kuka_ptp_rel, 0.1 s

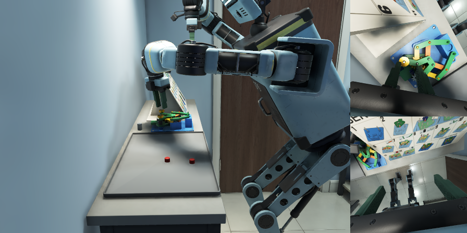R joints 159 40 -88 107 -53 105 -107, 398 -171 1145, 0 0 -100, 0 -100 0, 110. L joints 126 15 -93 80 105 -87 -72, 532 21 911, -13 -11 -99, -68 73 1, 33. Torso joints 356. Base. Camera 406 1185 1181, 6 -96 -27, -100 -5 -3

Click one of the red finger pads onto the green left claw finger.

R: PTP_REL {A1 -0.05, A2 0.16, A3 -0.01, A4 0.10, A5 -0.04, A6 -0.02, A7 -0.07}
L: PTP_REL {A1 0.59, A2 3.77, A3 -0.28, A4 3.41, A5 -0.13, A6 -0.22, A7 -0.13}
L: GRIP(29.4)
